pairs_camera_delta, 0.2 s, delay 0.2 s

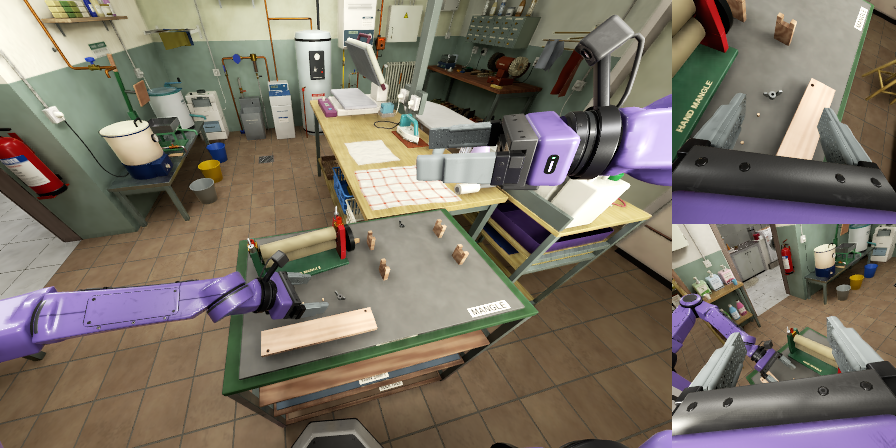R 127 -95 292, -88 -10 46, 43 -59 69, 94. L -58 172 561, 69 18 70, 51 55 -66, 84. Base. Camera 1502, 0 -72 -69

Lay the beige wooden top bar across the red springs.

R: position x=+0 y=+0 z=+0 | L: position x=+44 y=+65 z=+7 rotation rx=+4.0 ry=+13.3 rz=+9.8 | base forward=+0 left=+0 turn_left=+0.0
